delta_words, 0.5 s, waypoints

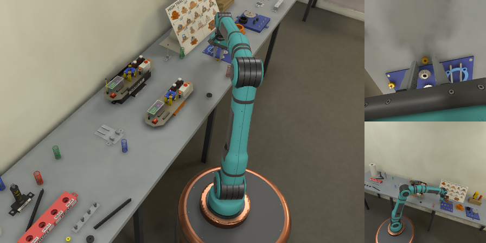R 272 1233 1674, 0 100 0, -87 0 50, 29. Camera 2125, 4 73 68, 100 -6 0

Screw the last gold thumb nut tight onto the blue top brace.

R right 2 down 18 away 1
